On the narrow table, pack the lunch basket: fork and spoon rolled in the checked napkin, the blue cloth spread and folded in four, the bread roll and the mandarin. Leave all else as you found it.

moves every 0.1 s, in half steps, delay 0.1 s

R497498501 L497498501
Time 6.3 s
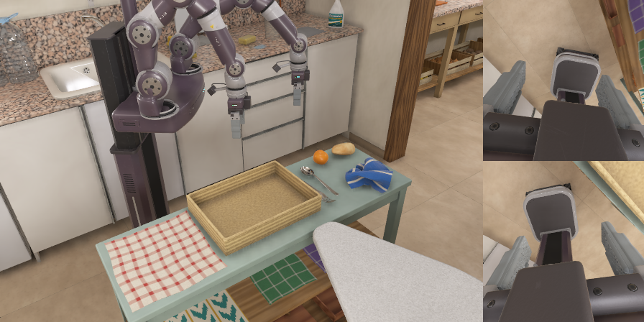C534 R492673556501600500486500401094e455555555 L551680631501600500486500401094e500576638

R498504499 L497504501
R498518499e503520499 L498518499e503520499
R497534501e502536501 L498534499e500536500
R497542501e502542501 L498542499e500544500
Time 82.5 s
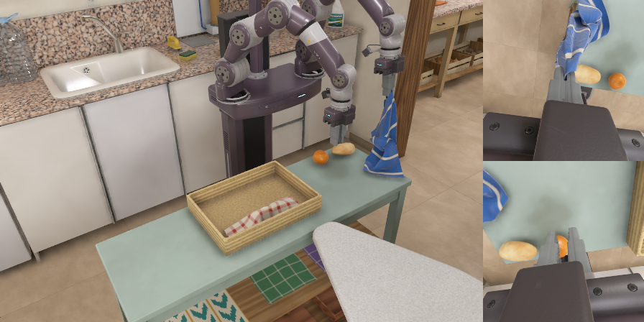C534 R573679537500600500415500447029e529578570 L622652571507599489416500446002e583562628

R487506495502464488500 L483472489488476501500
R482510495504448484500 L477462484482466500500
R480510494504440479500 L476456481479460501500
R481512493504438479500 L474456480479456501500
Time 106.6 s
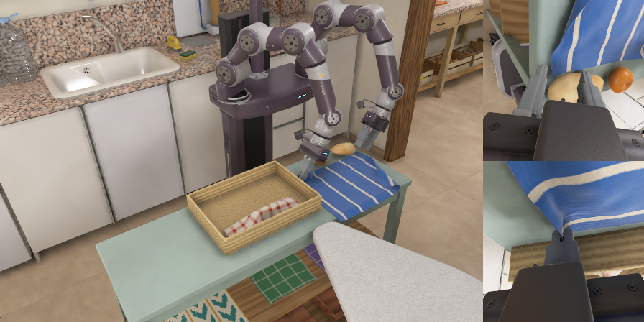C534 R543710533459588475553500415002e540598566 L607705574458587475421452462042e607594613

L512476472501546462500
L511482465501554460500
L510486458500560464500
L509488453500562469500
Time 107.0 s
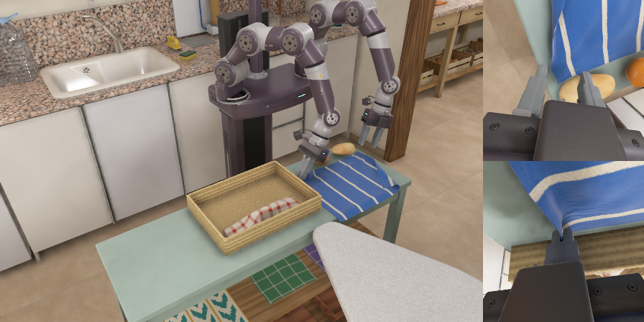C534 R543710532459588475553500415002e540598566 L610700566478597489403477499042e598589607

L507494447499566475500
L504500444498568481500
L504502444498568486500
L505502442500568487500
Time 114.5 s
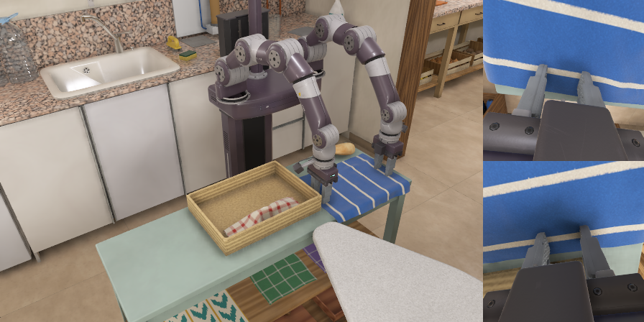C534 R557715510500600500549500413042e530604546 L619714544500600500451500587042e596609590

hold
R497504501500500500490 L498506504502500501490
R497504501500500500490 L500506504502500501490
R499504502500500500490 L497506505501500503490
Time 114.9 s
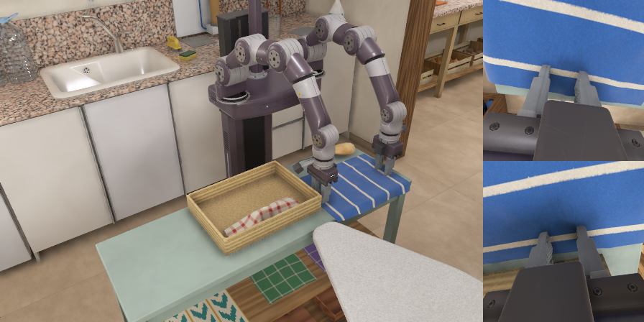C534 R557715509500600499549499413032e530604546 L619714544500600499451501587032e596609590

R499504502500500500490 L497506505501500503490
R499504502500500500490 L497506505502500501490
R497502501502500501490 L497504505502500501490
R498500504502500501492 L497502505502500501492
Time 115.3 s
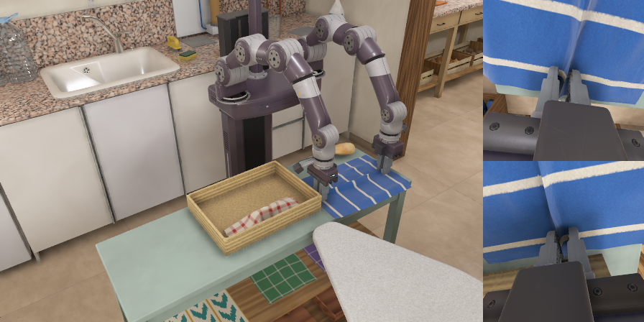C534 R557715509500600499549500413013e530604546 L619714544500600499451500587013e597609590

R500498504500500500494 L497500505502500501493
hold
R499498502500500500495 L497500501499500502495
hold
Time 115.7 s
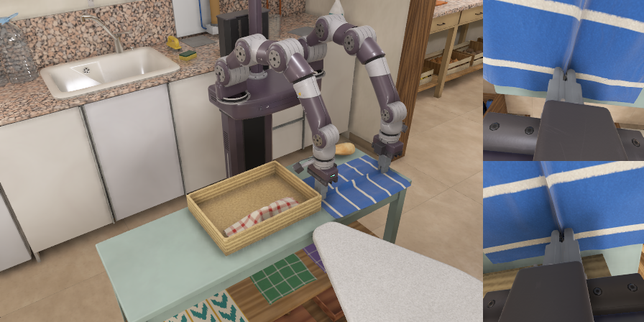C534 R557715510499600499549500413002e530603546 L618714544500600500451500587002e596608590

hold
R501486498 L500488500
R503468495 L502472496
R506446492501500498500 L506450492501498498500
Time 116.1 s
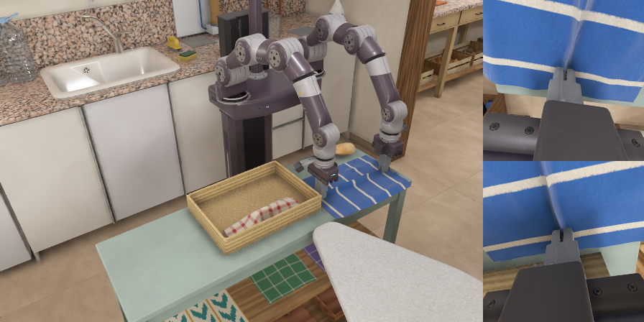C534 R557712509499600499549500413002e529601546 L619711544499600500451500587002e596607590

R508428488499500497500 L508432488499498497500
R511418483497498496500 L510420485496498498500
R516414477496496495500 L512416481493498496500
R520416470492496494500 L515418481489496494500
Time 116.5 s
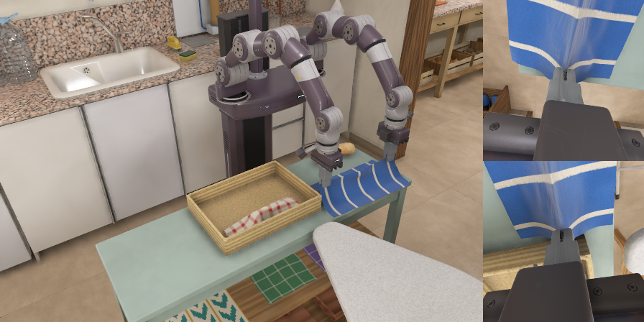C534 R559697505502600498550497413002e527594549 L621697541501600497450503587002e595600592

R524424467488496492500 L518424478486494493500
R524450467488496492500 L520450474486496493500
R518480473490496493500 L515480479489498494500
R500514500500498500500 L499514502502498501500
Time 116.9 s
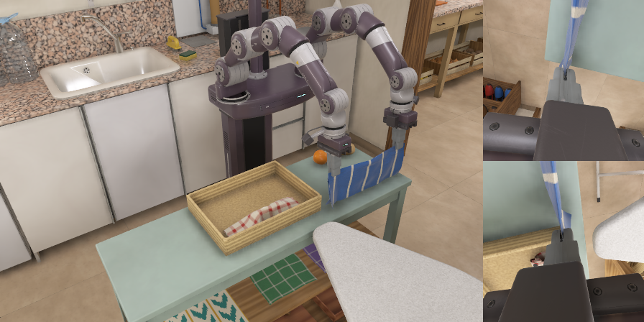C534 R564683498508599490552488415002e525588551 L625684535506599488448513584002e594592596

R480538530512500508500 L479538532514500507500
R465552554514500512500 L464550556518500509500
R458554568512500511500 L458554568516500508500
R456554572508500506500 L456554572509500505500
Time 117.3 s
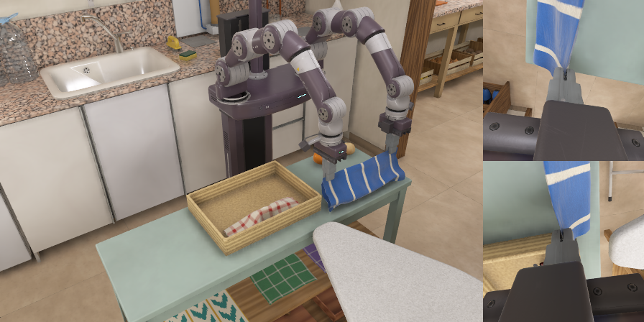C534 R559694507501600498553498415002e526590551 L619694545501600499447502585002e594594596

R458556568 L458554568
R461552563 L461550563
R463546558 L463544558
R466538552 L465538554
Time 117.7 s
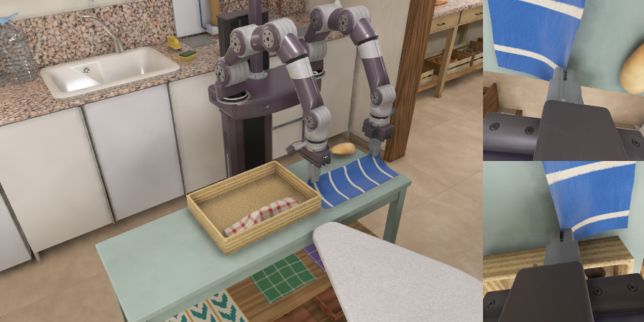C534 R551705520500600500553500415002e525590553 L611705557500600500447501585002e592594598

R471530548 L471532548
R477522535 L479522536
R485514524 L485512524
R494506512 L492506512
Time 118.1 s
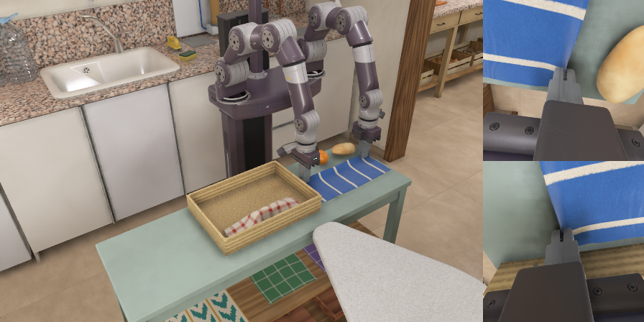C534 R545711529500600500553500415002e525591554 L605711567500600500447500585002e590594599

hold
hold
hold
R497498501500500500520 L499498502500500500520
hold
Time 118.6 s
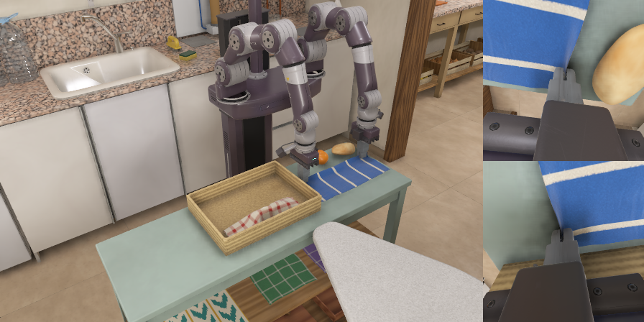C534 R545712530500600500553500415002e525591554 L605712567500600500447500585002e590594599

hold
hold
R499496502 L499494502
R497480505 L497480505
